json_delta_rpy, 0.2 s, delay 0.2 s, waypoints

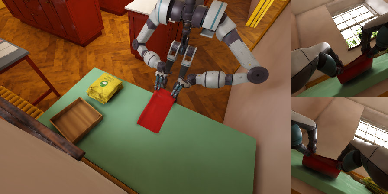R 539 13 81, 85 24 -47, 47 5 88, 0, tips 22 50 154, 29 68 156, 5 61 155. L 538 151 81, 85 -23 -48, -48 5 -88, 0, tips 21 -44 154, 31 -61 154, 6 -61 155. Base. Camera 1228 254 974, -51 -26 -82, -49 87 2

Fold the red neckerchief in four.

{"right": {"position": {"x": 24.4, "y": -1.1, "z": 33.1}, "rotation": {"roll": -0.1, "pitch": 4.9, "yaw": 0.0}, "thumb": {"thumb_x": 1.9, "thumb_y": 22.9, "thumb_z": -8.4}, "index": {"index_x": -0.4, "index_y": -16.8, "index_z": -6.7}, "middle": {"middle_x": 1.5, "middle_y": -6.7, "middle_z": -3.6}}, "left": {"position": {"x": 24.5, "y": 0.6, "z": 32.9}, "rotation": {"roll": 0.4, "pitch": 5.1, "yaw": -0.1}, "thumb": {"thumb_x": 2.2, "thumb_y": -24.3, "thumb_z": -8.6}, "index": {"index_x": -2.0, "index_y": 13.6, "index_z": -5.6}, "middle": {"middle_x": 0.7, "middle_y": 6.4, "middle_z": -3.3}}, "base": {"forward": 0.1, "left": -0.2, "turn_left": 0.0}}
